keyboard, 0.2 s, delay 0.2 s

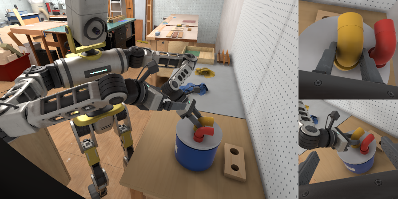R 61 296 453, 72 46 52, 59 0 -81, 110. L 225 502 563, 66 68 -32, -43 0 -90, 39. Base. Camera 732, -1 56 83, 100 1 0

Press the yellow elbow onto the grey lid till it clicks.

L> f4 z12
